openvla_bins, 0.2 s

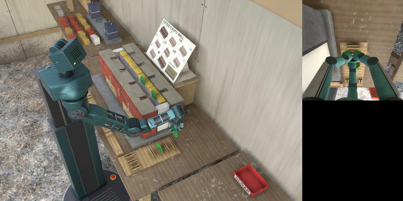R 152 180 1751, 0 73 69, -5 69 -72, 4, tips 0 -10 153, 8 5 153, -9 5 153. Base. Camera 2245, 0 -73 -68

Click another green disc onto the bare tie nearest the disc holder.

128 128 128 128 128 128 0 128 128 128 128 128 128 128 128 128 128 128 128
